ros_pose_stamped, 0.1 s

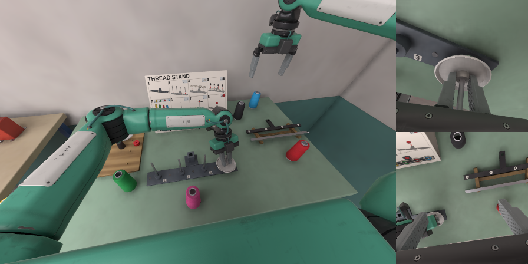R 585 -352 1102, 0 0 -100, 0 -100 0, 110. L 400 -184 806, -42 -12 -90, 27 -96 0, 19. Base. Camera 133 -15 1322, 66 -11 -74, -16 -99 0
right_pose: {position: {x: 0.5852, y: -0.3522, z: 1.1018}, orientation: {x: -1.000, y: 0.000, z: 0.001, w: 0.000}}
right_gripper: {position: 0.1100}
left_pose: {position: {x: 0.3999, y: -0.1844, z: 0.8056}, orientation: {x: 0.966, y: 0.133, z: -0.220, w: 0.032}}
left_gripper: {position: 0.0193}
base: {forward: 0.0000, left: 0.0000, turn_left: 0.000}

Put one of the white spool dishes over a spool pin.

right_pose: {position: {x: 0.5853, y: -0.3520, z: 1.1018}, orientation: {x: -1.000, y: 0.000, z: 0.001, w: 0.000}}
left_pose: {position: {x: 0.4000, y: -0.1847, z: 0.8055}, orientation: {x: 0.966, y: 0.133, z: -0.220, w: 0.031}}
left_gripper: {position: 0.0338}
